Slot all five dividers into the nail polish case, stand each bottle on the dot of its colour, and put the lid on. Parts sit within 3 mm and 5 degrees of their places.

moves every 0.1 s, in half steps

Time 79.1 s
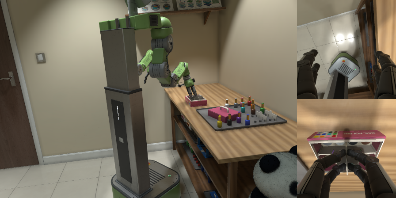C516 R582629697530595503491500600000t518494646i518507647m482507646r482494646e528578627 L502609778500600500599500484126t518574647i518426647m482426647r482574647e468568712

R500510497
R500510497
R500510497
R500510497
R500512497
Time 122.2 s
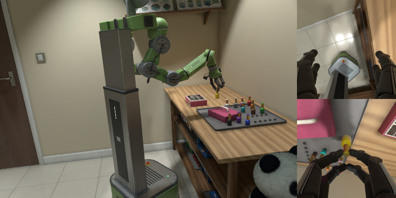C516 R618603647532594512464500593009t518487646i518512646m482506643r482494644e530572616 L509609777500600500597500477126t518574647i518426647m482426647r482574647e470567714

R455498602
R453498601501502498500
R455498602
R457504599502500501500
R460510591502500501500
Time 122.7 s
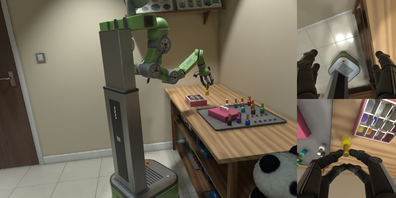C516 R606603675532594511465501594009t518487646i518512646m482506643r482494644e530570622 L509609777500600500597500477126t518574647i518426647m482426647r482574647e470567714

R467520570
R481526543e502512516
R490522518502500501500e501512506
Re499506502
R498500499
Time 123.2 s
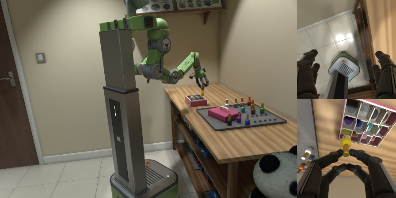C516 R602608686532594511466500594009t518487646i518512646m482506643r482494644e530572626 L509609777500600500597500477126t518574647i518426647m482426647r482574647e470567714

hold
hold
hold
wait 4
R499520497
R499542497497500501500
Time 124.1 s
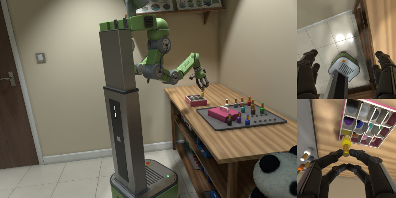C516 R602611686532594511465500594009t518487646i518512646m482506643r482494644e530573626 L509609777500600500597500477126t518574647i518426647m482426647r482574647e470567714

R498558499
R498560499
R498554499t500512495i500484493
R499540497
R498522499
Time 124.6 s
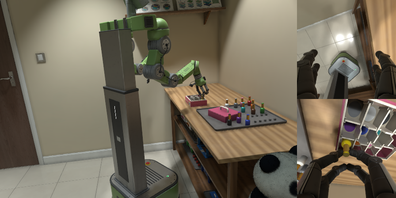C516 R602625686531594510465501594009t518487646i518512646m482506643r482494644e529577625 L509609777500600500597500477126t518574647i518426647m482426647r482574647e470567714

hold
hold
hold
Rt500509496i500488495m500494497r500506497
R499504497t500503499i500496499m500498499r500502499
Rt500499500i500501500m500501500r500499500
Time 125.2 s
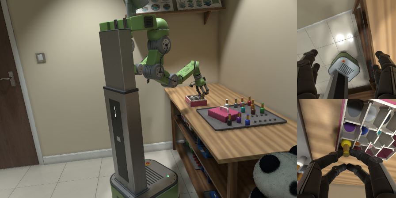C516 R602625686532594510465501594010t518487646i518513646m482507644r482494644e529577625 L509609777500600500597500477126t518574647i518426647m482426647r482574647e470567714

Rt500499500i500501500m500501500r500499500
Rt500498500i500502500m500502500r500498500
Rt500498500i500502500m500502500r500498500
Rt500495500i500505500m500506501r500493501
Rm500508502r500492502
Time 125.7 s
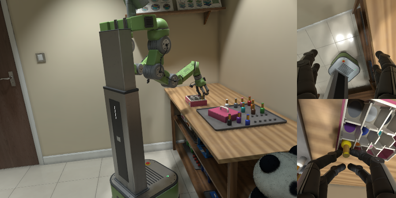C516 R602625686531594510465501594019t518482646i518517647m482511644r482489644e529578624 L509609777500600500597500477126t518574647i518426647m482426647r482574647e470567714

R498494499m500508502r500492502
R498478499m500506502r500494502
R501458498501502498500m500504501r500496501
R522448486502502497500
R546450468502504497500m500502500r500498500
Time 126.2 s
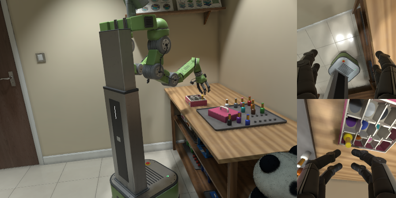C516 R605617684533594511466501594023t518480646i518519647m482518646r482482646e529576625 L509609777500600500597500477126t518574647i518426647m482426647r482574647e470567714

R567466454503504495500
R581484444502506494500
R586496440502506494500
R585498442503506492500
R584498443503506492500
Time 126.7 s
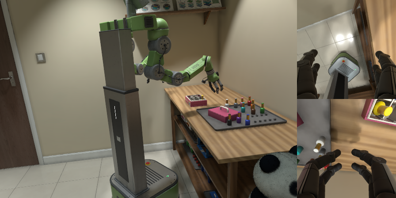C516 R626614670538592512471500596023t518480646i518519647m482519646r482480646e537575624 L509609777500600500597500477126t518574647i518426647m482426647r482574647e470567714

R584500441501504491500
R585498442501504491500
R584500443503506492500
R579498447503506492500
R570500451502504494500
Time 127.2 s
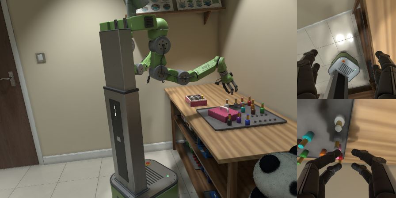C516 R648614655544589512475499597023t518480646i518519647m482519646r482480646e549574623 L509609777500600500597500477126t518574647i518426647m482426647r482574647e470567714

R552498463501504496500
R534498475501504496500
R516498487
R505498496
hold
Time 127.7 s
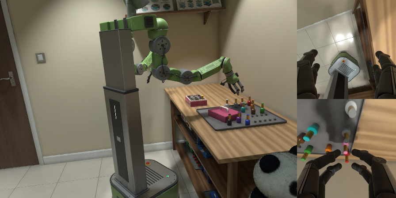C516 R655614650546588511477500597023t518480646i518519647m482519646r482480646e554572622 L509609777500600500597500477126t518574647i518426647m482426647r482574647e470567714

hold
R497512501
R497526501
R496538499498498499500
R496540499
